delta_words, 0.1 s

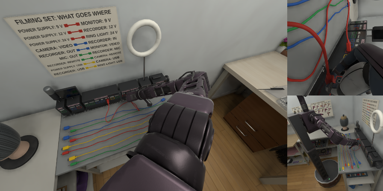R -97 640 469, -25 77 59, -93 -3 -36, 2, tips 10 29 105, 14 49 106, 6 38 53, -8 36 47, -18 35 43. Base. Head -59 52. Camera 697, 0 79 61, 100 0 0

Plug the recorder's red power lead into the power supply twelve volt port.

R right 0 close 2t503507498i501493498m500499503r500499502l500500501 B500500500
